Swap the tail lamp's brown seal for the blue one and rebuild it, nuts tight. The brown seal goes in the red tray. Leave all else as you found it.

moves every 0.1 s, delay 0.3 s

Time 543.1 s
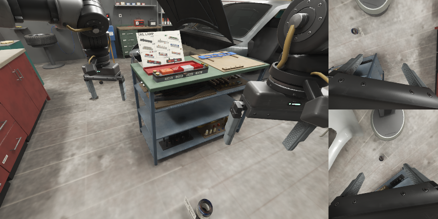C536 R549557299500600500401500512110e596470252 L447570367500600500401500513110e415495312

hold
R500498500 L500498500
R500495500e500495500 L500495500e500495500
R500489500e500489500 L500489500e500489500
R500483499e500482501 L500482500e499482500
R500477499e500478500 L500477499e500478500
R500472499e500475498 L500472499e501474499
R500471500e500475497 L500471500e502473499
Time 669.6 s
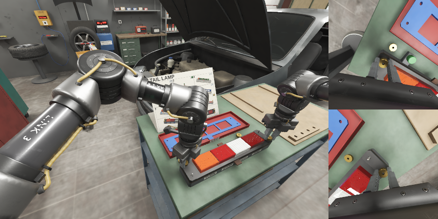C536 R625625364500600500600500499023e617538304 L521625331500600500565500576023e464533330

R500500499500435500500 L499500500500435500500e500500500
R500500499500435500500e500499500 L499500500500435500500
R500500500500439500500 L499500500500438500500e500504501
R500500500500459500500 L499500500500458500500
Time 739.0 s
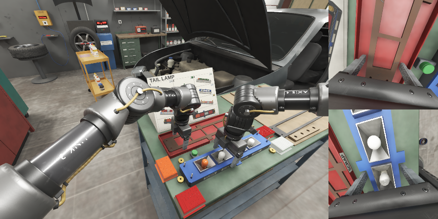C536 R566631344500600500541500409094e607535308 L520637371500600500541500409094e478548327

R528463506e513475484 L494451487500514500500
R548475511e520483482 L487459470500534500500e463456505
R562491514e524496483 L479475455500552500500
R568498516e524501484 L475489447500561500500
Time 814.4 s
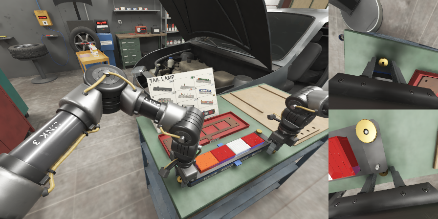C536 R629637355500600500591500541041e627546297 L516637321500600500459500591040e462543332

R500500500
R500500500500500500460 L500500499500500500460
hold
hold
L500500500
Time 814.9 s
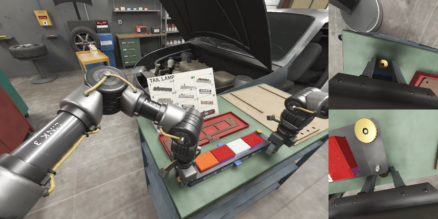C536 R629638355500600500591500541041e627546297 L516638321500600500459500591040e462543333

hold
hold
hold
hold
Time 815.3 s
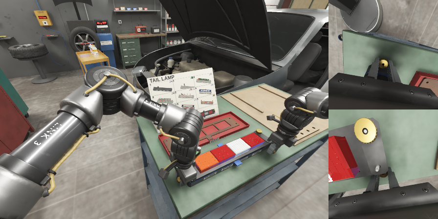C536 R629638355500600500591500541023e627546297 L516638321500600500459500591023e462543332

R500495500 L500495500
R500486500 L500487500
R500473500 L500474500
R500459499500499500500 L499461500
R500453502500490500500 L503454506500493500500e495465493
R499456506500474500500 L509456518500481500500e500460489
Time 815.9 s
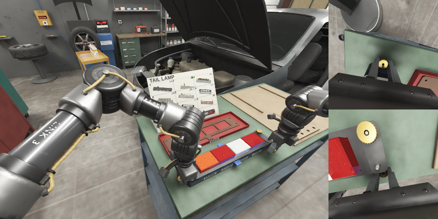C536 R629635355500600500591500541023e627545297 L516636321500600500459500591023e462542332

R499470511499459500500 L515468529500472500500e508471489
R500484514499449500500 L517483535500468500500e513489493
R500496516499447500500 L515497529500473500500e512503497
R500500514500450500500 L508506517500483500500
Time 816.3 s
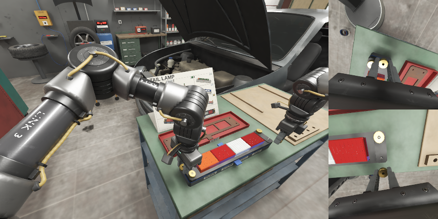C536 R629619356500600501581499559023e626536296 L518619325500600500446500584023e461530330

R499502511501461500500 L503507506
R499504505501477500500
R499506501 L500501499
R501505500500498500500
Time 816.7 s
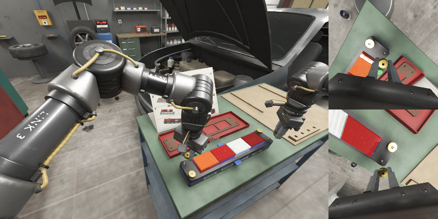C536 R629617361500600499528501596023e618532300 L523618334500600499423500564023e465528328

hold
hold
hold
R499499499
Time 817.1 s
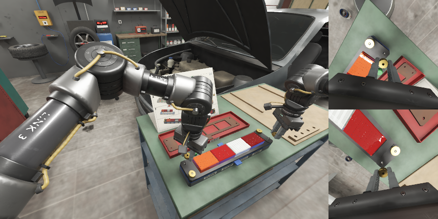C536 R629619363500600500515500599023e617532302 L523619334500600500423500564023e465529328

hold
R499500500500499500500 L499500499500499500500
R496501500500494500500e501502500 L497501497500496500500
R491503500500489500500 L495503494500492500500
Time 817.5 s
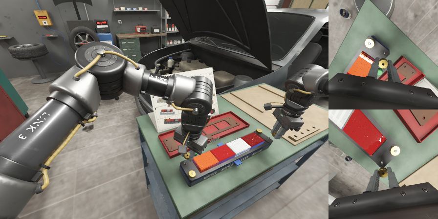C536 R629619363500600500515500599023e617532302 L523619334500600500423500564023e465529328

R489504500500486500500 L493504492500490500500
R490504501500487500500 L493504492500490500500
R493503501500491500500 L495504495
R497504500 L498505497
